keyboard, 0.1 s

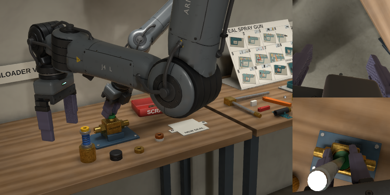R -151 473 1228, -39 86 32, 64 0 76, 28. L -220 349 829, 0 100 0, 34 0 94, 94. Base. Camera 1421, -2 33 94, 100 5 0

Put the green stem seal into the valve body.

R> z20
